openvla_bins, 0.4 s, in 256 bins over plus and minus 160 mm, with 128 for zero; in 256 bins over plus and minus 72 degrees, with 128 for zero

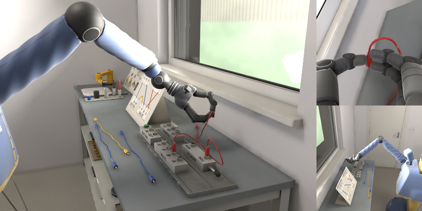R 228 34 1278, 84 54 -9, -54 79 -28, 5, tips 0 -16 159, 15 10 161, -15 13 161. Base. Camera 538, -1 -96 -27

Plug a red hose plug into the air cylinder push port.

89 128 109 75 102 122 0 128 130 126 128 126 127 128 126 127 128 128 128
